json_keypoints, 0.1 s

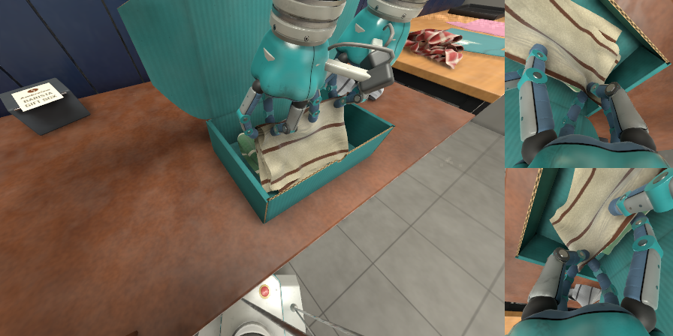R 447 -156 119, 14 9 -99, 91 37 16, 1, tips 0 -8 121, 75 0 122, 0 6 119, -33 0 124. L 368 -33 118, 13 9 -99, -91 -38 -15, 0, tips 0 6 122, 76 0 122, 0 -8 122, -33 0 123. Base. Head 0 52. Camera 151 0 288, 61 0 -79, 0 -100 0
{"right": {"points": [430.0, -166.6, 237.2, 437.3, -159.8, 117.2, 456.1, -152.2, 120.5], "thumb": [0.0, -8.1, 120.6], "index": [75.1, 0.0, 121.7], "middle": [0.0, 5.8, 119.0], "ring": [-33.3, 0.0, 123.5]}, "left": {"points": [352.6, -43.9, 236.4, 358.7, -37.2, 116.3, 376.9, -29.7, 119.3], "thumb": [0.0, 5.6, 121.9], "index": [75.6, 0.0, 122.1], "middle": [0.0, -7.6, 121.8], "ring": [-33.0, 0.0, 123.0]}, "base": [0.0, 0.0, 0.000], "head": [0.001, 0.908]}

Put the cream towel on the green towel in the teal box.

{"right": {"points": [430.5, -166.5, 236.5, 438.5, -159.1, 116.5, 456.8, -151.8, 119.9], "thumb": [0.0, 2.8, 113.7], "index": [74.9, 0.0, 121.7], "middle": [0.0, -7.1, 110.7], "ring": [-33.3, 0.0, 123.6]}, "left": {"points": [353.7, -43.4, 235.4, 360.1, -35.6, 115.4, 378.4, -28.2, 118.5], "thumb": [0.0, -8.2, 112.7], "index": [75.9, 0.0, 121.8], "middle": [0.0, 12.4, 108.7], "ring": [-33.4, 0.0, 123.7]}, "head": [0.001, 0.906]}
